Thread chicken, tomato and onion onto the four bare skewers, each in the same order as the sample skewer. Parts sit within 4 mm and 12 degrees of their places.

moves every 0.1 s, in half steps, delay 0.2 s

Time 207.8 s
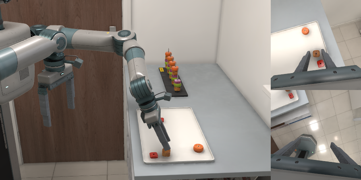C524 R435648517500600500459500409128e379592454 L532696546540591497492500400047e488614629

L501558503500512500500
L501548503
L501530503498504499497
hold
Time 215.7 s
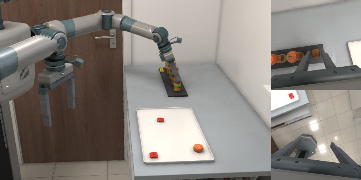C524 R435648517500600500459500409128e379592454 L558684696541591502506500400046e457612737

L453440393500504500500
L467458368500508500500
L481474354502512501500
L490486348500514500500
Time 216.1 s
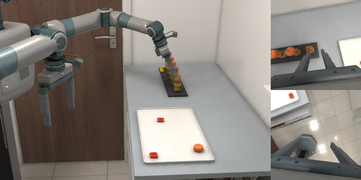C524 R435648518500600500459500409128e379592454 L552675685541591502505500400046e457610737

L496494346500516500500e568478418
L497500345500516500500e568478411
L502502344500518500500e569478402
L504506345500518500500
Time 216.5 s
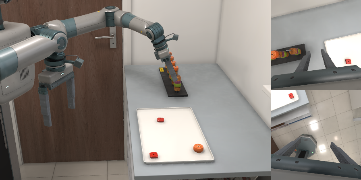C524 R435648517500600500459500409128e379592454 L551673659541591499496500400046e468605724

L507510344500520500500
L509512345497520501510
L510516346497520501500
L513516346498520499500e553502379
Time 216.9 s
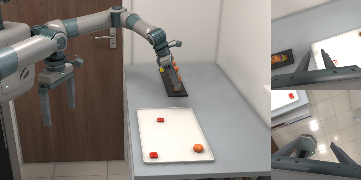C524 R435648517500600500459500409128e379592454 L553675635540591495486501401048e478603709

L513518346500520500500e548506376
L515520347501520498500e545506367
L516524348500520500500
L518526349498518499500
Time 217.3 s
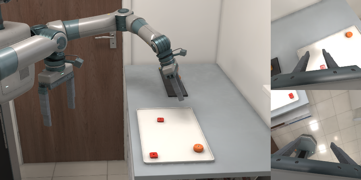C524 R435648517500600500459500409128e379592454 L556678611539592491476500403056e486604690

L521528351498518499500
L523532352499518497500
L525534353499518497500
L525540353498516499500
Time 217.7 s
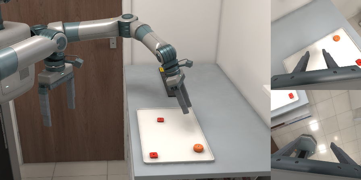C524 R435648517500600500459500409128e379592454 L559682588538592487466500406056e491607669

L527544357498516499500
L526550362498514499500
L521550385499512497500
L515546412
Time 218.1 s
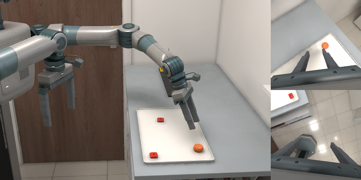C524 R435648517500600500459500409128e379592454 L564689565536592483458500409056e491614646

L508530448
hold
hold
hold
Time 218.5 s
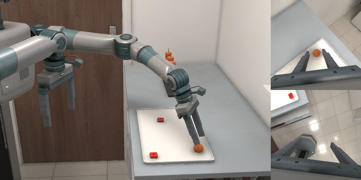C524 R435648517500600500459500409128e379592454 L566695553536592482455500411056e489620632

hold
hold
hold
hold
L498498503
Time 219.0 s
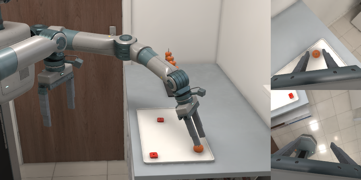C524 R435648517500600500459500409128e379592454 L566696553537591482455500411056e489620631

L498498506
hold
hold
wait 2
L499526502
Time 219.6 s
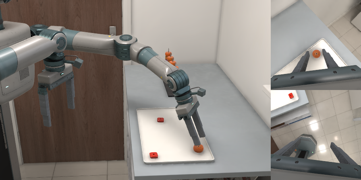C524 R435648517500600500459500409128e379592454 L566696554537591482455500411056e489620632

L499550502500502500497
L497560501
L498550503
L498530503498500499497
hold
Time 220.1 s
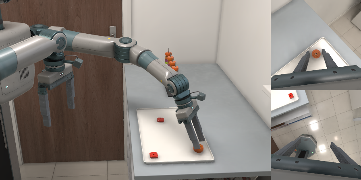C524 R435648517500600500459500409128e379592454 L566703553536592482455500411053e488625630

L498502503498500499497
L498498503500500500500
L498498503500500500497
hold
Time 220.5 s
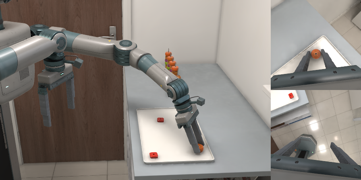C524 R435648517500600500459500409128e379592454 L566706554536591481455500411047e488626631

L497498501500500500497
hold
hold
hold
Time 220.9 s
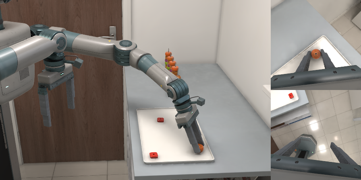C524 R435648517500600500459500409128e379592454 L566706554536591482455500411042e488626630

hold
L498472503
L496446509
L496420538500496500500
L495412573500494500500
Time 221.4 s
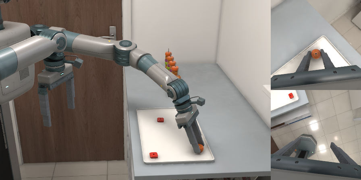C524 R435648517500600500459500409128e379592454 L566704553536591482455500411042e488625631

Re503502502 L493420608500490500500e522438612
L492432632500488500500
L492444643499486502500
L491454648499486502500
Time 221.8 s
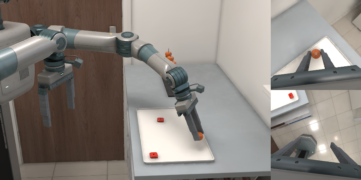C524 R435648517500600500459500409128e379592454 L566693562537591483457500410042e491617642

L490458649499484502500
L491462652501484503500
L491464652502482501500
L491466652502482501500e479478615
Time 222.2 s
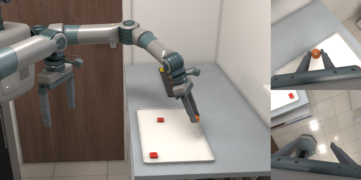C524 R435648517500600500459500409128e379592454 L565685586539591485465500406042e491609669

L492466650502482501500e473480614
L492466650499482502500e471484610
L491466652499482502500e466484607
L491468652500482500500
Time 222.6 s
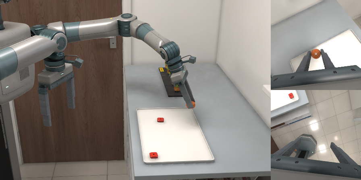C524 R435648517500600500459500409128e379591454 L564679610540591489474500403042e487606688

L489468651502482501500
L490468649502482501500
L492466650502482501500
L493468649500482500500
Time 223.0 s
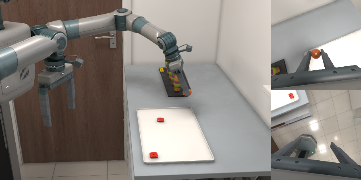C524 R435648517500600500459500409128e379592454 L563675633541591493483500401042e480604706

L492468650500482500500
L490468649500484500500e448500578
L490470649502484501500
L490472649502484501500
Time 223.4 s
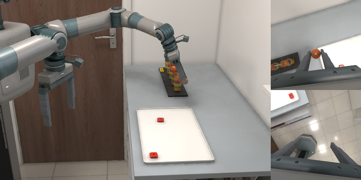C524 R435648517500600500459500409128e379592454 L562670657541591497493500400042e472604720

L490476649500484500500
L490480646500486500500
L492486629500490500500
L492492603500492500500
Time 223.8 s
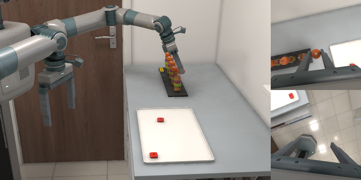C524 R435648517500600500459500409128e379591454 L561666680541591500501500400042e463606731

L494496563
L495498533
hold
hold
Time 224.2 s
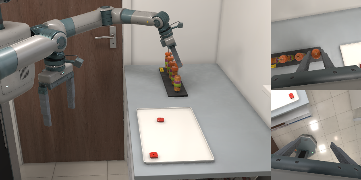C524 R435648518500600500459500409128e379591454 L560665695541591501505499400042e458608736

L497496501
hold
hold
hold
L498496496
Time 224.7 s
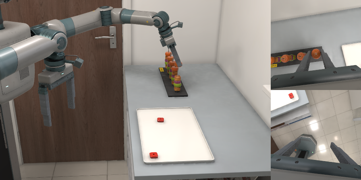C524 R435648517500600500459500409128e379591454 L560665696541591502506499400042e458608736

L496496495
hold
hold
L497496498
hold
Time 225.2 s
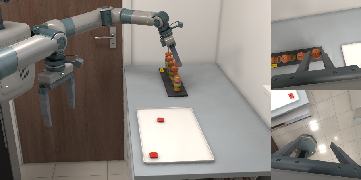C524 R435648517500600500459500409128e379591454 L560665696541591502506500400042e458608736

hold
L498502499
L498510499
L498522499
L497534498
L497548498
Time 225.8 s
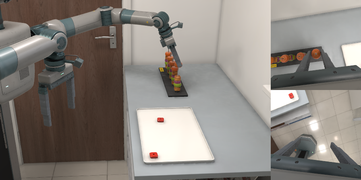C524 R435648517500600500459500409128e379591454 L560667696541591502506500400042e458608736

L496560499e505510496
L496558499
L496548499500500500514
L498528499
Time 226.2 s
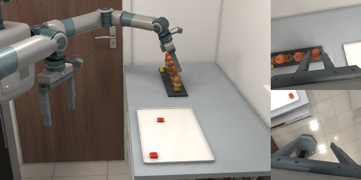C524 R435648517500600500459500409128e379592454 L560675696540591502506500400042e458610736

hold
L498504499
hold
hold
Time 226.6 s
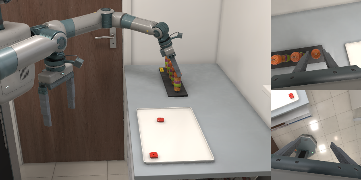C524 R435648517500600500459500409128e379592454 L560679696540591502506500400056e458610736

hold
L496476499
L494452498
L489422498
L482404498
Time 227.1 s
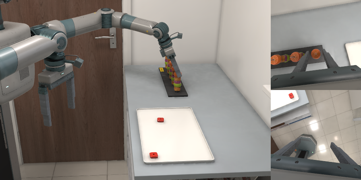C524 R435648517500600500459500409128e379592454 L560678696540591502506500400056e458610736

L468398498
L454402496
L447420496
L450438496
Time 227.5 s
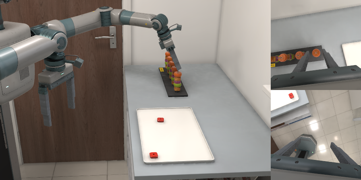C524 R435648517500600500459500409128e379592454 L557665696541591502506500400056e455608738

L463464497
L479480498
hold
hold
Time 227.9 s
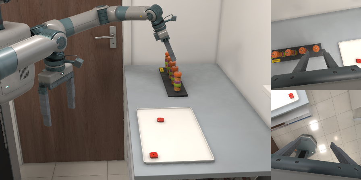C524 R435648517500600500459500409128e379592454 L551656695541591502505500400056e453607741

hold
hold
hold
hold
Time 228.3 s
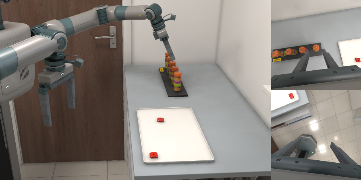C524 R435648517500600500459500409128e379592454 L550655695540591502506500400056e452607741

hold
hold
hold
hold
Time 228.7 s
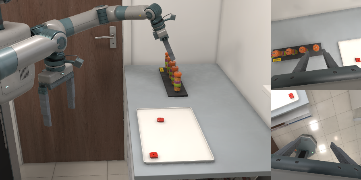C524 R435648517500600500459500409128e379592454 L550655695540591502506500400056e452607741

done
